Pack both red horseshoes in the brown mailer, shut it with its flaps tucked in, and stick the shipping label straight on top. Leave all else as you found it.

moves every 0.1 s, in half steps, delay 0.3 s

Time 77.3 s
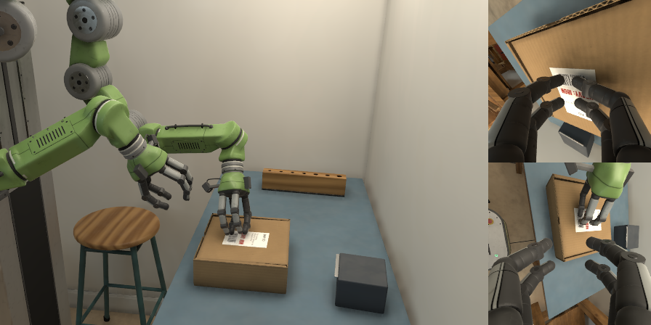C520 R463612498554582521584450480045t518469647i518530647m482530647r482470647e361587460 L502642512508582443540550577009t518510644i518485647m482485647r482515647e425590563

L564506486t500516505
L536506471t499516505
L509508453t499517505
L491510441t499516505
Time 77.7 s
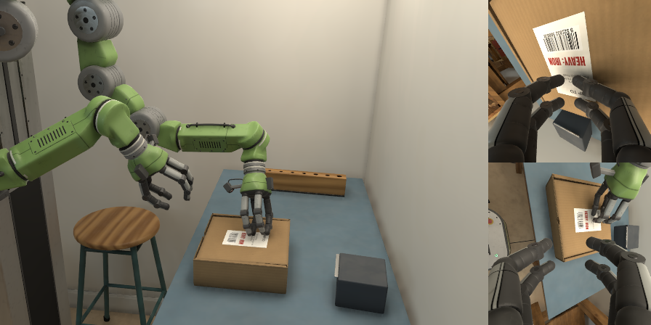C520 R463612498554582521584450480045t518469647i518530647m482530647r482470647e361587460 L517642510507582443540550577010t519511645i518485647m482485647r482515647e439585561

L483514440
L460516464
L436516491
L421518509
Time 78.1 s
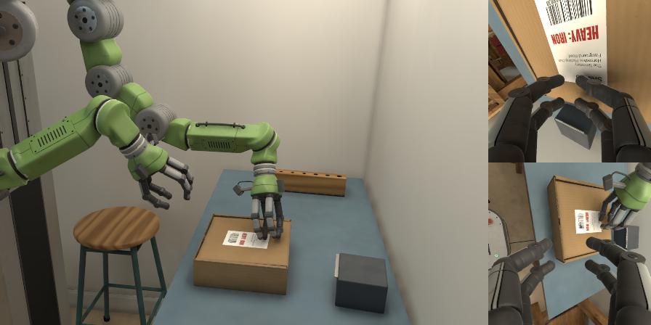C520 R463612499554582521584450480045t518469647i518530647m482530647r482470647e361587460 L520641502507582444541549577015t518516646i518485647m482485647r482515647e442584557

L416518514t501511504
L418518514
L424518513t502511504
L447516510
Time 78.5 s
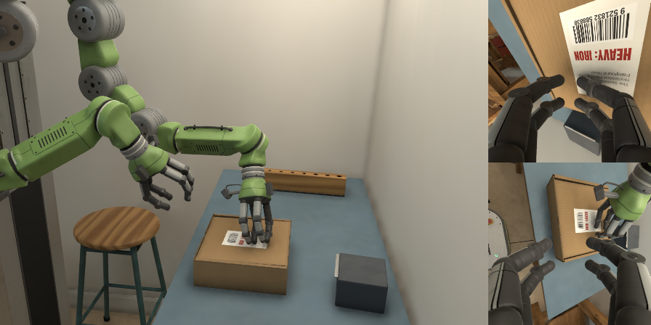C520 R463613498553582521584450480045t518469647i518530647m482530647r482470647e361587460 L509641499508582443541549577016t517516647i518485647m482485647r482515647e429588559

L475516505t502511504
Lt503511503
Lt503510503
L491512502
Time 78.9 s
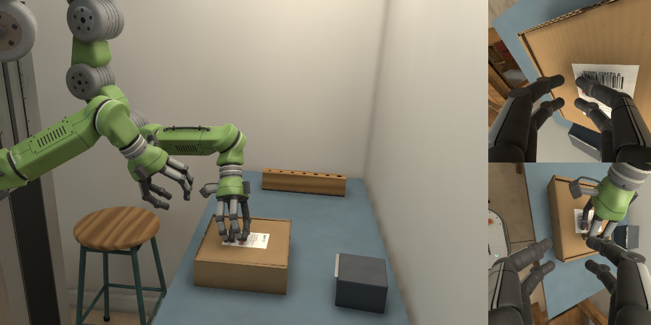C520 R463612498554582521584450480045t518469647i518530647m482530647r482470647e361587460 L498641501509582443541549577015t517516647i518485647m482485647r482515647e420590562

L489496502t503510503
L489474504502498500500t503512502i500498500m500498500r500502500
L494448509505488493500t502516501i500493500m500492500r500507500
L500432518507480483500t499512499i500487500m500487500r500512500
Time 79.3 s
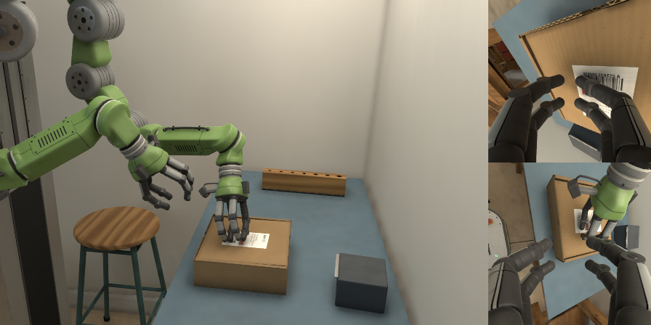C520 R463613498553582521584450480045t518469647i518530647m482530647r482470647e361587460 L498641501508582443541549577015t518515647i518485647m482485647r482515647e420590562

L500432531510476480500t498505498i500487500m500487500r500513500
L502438539510474480500t498500498m500491500
L505448548512474480500t499498499
L506458554512476480500
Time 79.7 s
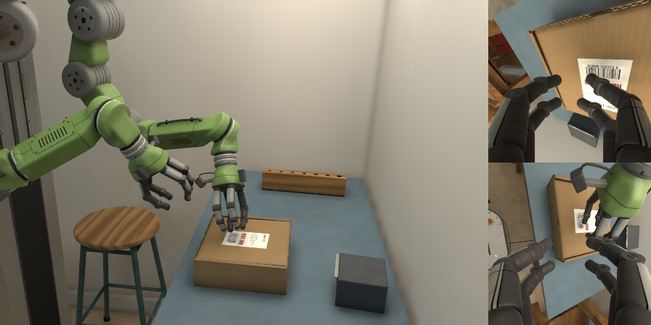C520 R463613498553582521584450480045t518469647i518530647m482530647r482470647e361587460 L498629505522584450535541584043t519533648i518474647m482474647r482526647e413589564

L502470549509480484500
L500478539506484489500
L500488520503490495500
L499496506
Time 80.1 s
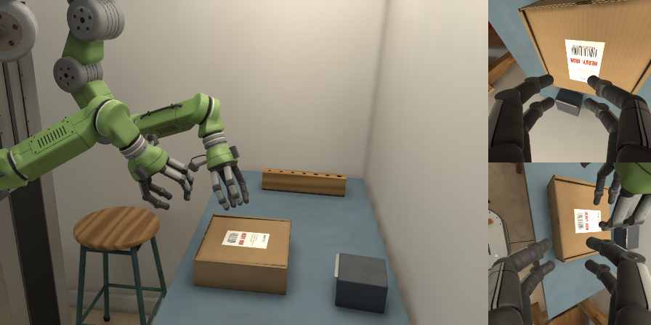C520 R463612498553582521584450480045t518469647i518530647m482530647r482470647e361587460 L499620515540583460526531591045t519531647i518470647m482470647r482530647e404589567

hold
hold
hold
hold
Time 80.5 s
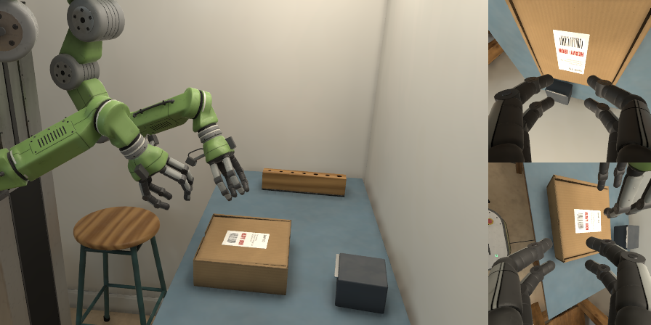C520 R463612498554582521584450480045t518469647i518530647m482530647r482470647e361587460 L499618519545582464521529593045t519531647i518470647m482470647r482530647e403588568

L500500502
hold
hold
hold
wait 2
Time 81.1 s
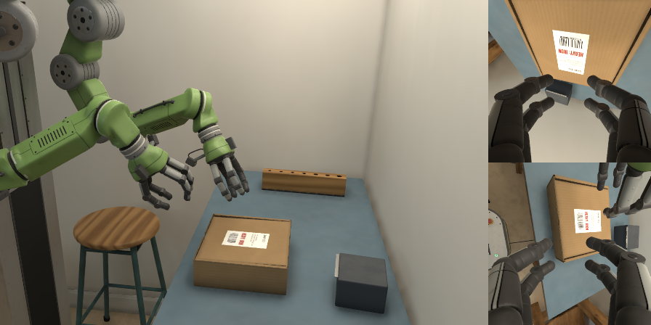C520 R463612498554582521584450480045t518469647i518530647m482530647r482470647e361587460 L499618519545582464521529593045t519531647i518470647m482470647r482530647e403589568

hold
hold
hold
hold
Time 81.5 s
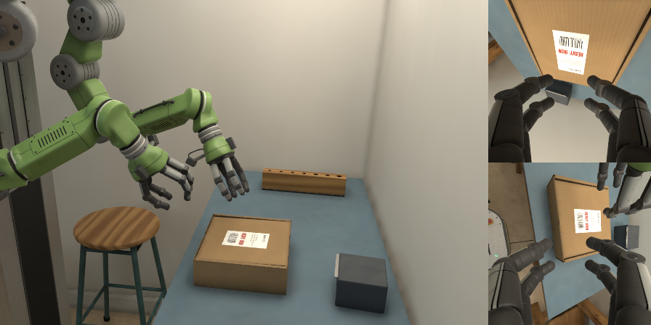C520 R463613498553582521584450480045t518469647i518530647m482530647r482470647e361587460 L499618519545582464521529593045t519531647i518470647m482470647r482530647e403589568

hold
hold
hold
hold
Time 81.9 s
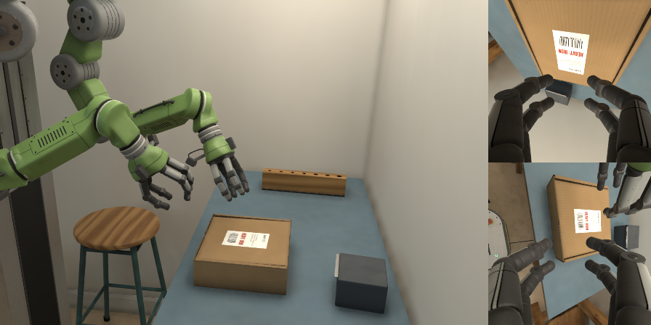C520 R463612498554582521584450480045t518469647i518530647m482530647r482470647e361587460 L499618519545582464521529593045t519531647i518470647m482470647r482530647e403589568

done
